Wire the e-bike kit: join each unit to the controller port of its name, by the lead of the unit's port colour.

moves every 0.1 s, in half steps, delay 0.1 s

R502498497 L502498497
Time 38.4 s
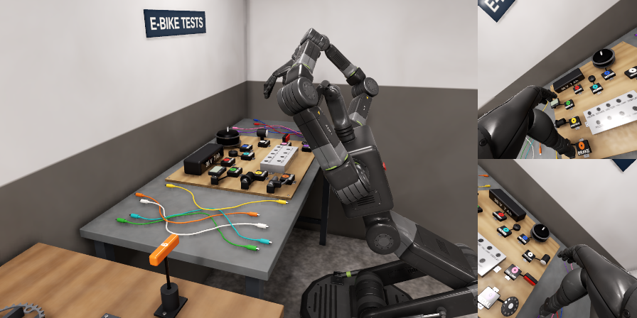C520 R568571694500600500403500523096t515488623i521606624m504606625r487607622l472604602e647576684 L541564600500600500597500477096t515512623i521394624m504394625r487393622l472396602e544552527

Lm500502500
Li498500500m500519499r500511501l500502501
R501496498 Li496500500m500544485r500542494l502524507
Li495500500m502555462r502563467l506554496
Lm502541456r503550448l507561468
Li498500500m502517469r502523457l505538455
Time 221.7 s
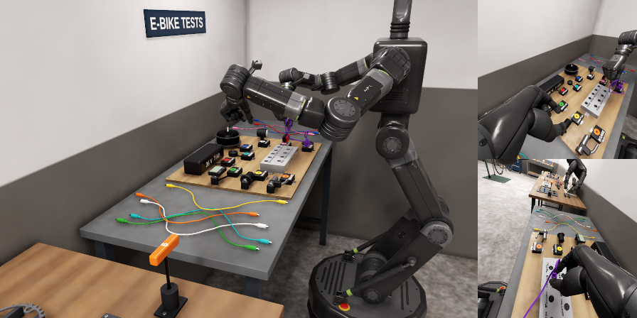C520 R547602624529593476434501425000t514537625i516558627m507545562r490543555l478542550e604573702 L505574550545582535563499422010t515471625i515436626m506456574r490460566l479461560e567561496

R437564436491488492500t505530487i506468485
R450578449493492496500t506533484i507466482
R468576465
R483554482
R494528494
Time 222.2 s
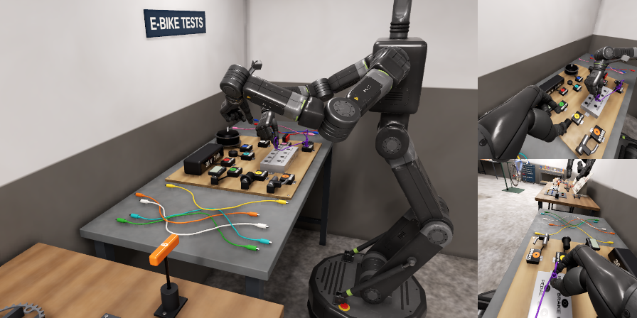C520 R534618610537589473441500419000t513537625i516557626m507545562r490543555l478542550e596577684 L505574550545582535563500422010t515471625i515436626m506456574r490460566l479461560e568561496

R500510500502500501500t504526489i505473488
Rt503518494i503481493r500501500
Rt503517494i503482493
hold
hold
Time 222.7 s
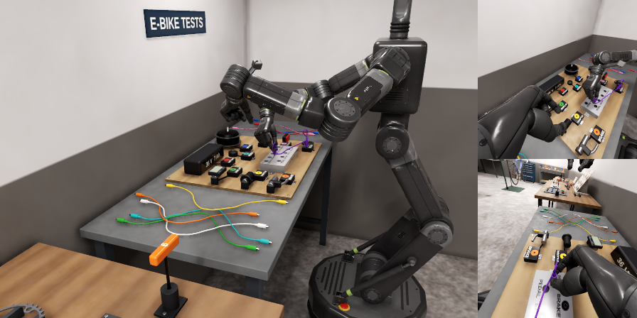C520 R534621610536589474441501419000t513536625i516558626m507545562r490544555l478542550e596578683 L505574550545582535563499422010t515471625i515436626m506456574r490460566l479461560e567561496

R508504505499500494500
R516512508497500486500
R521516511496500481500
R522514510496500481500
R515516507
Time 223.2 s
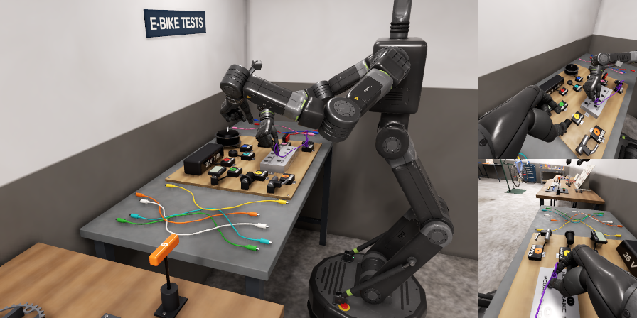C520 R537623611545585472441505419000t513536625i516558626m507545562r490544555l478542550e596579682 L505574550545582535563500422010t515471625i515436626m506456574r490460566l479461560e567561496

R509516504
R503514502
R502510501
R502508501
R502506501
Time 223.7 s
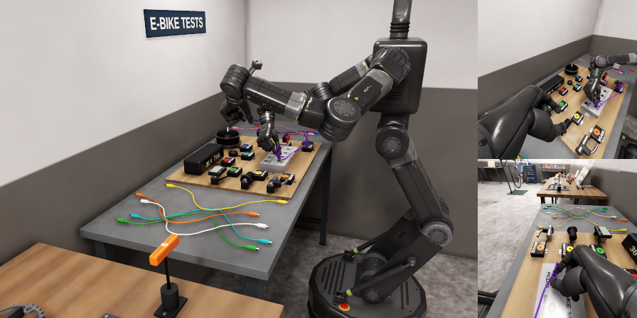C520 R538627611547584472441506419000t513536625i516558626m507545562r490544555l478542550e597580681 L505574550545582535563500422010t515471625i515436626m506456574r490460566l479461560e567561496

hold
R503502502t504519493i504480492
Rt504522492i504477491
Rt504525490i504474489
Rt504528488i502471486
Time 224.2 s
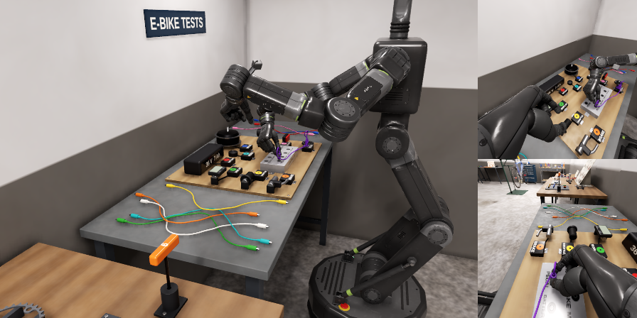C520 R538627612547584472441506419000t513537625i518558627m507545562r490544555l478542550e597580681 L505574550545582535563499422010t515471625i515436626m506456574r490460566l479461560e567561496

Rt505531486i504469484
Rt506533484i506466482
R503502502
R503506502
R503510502
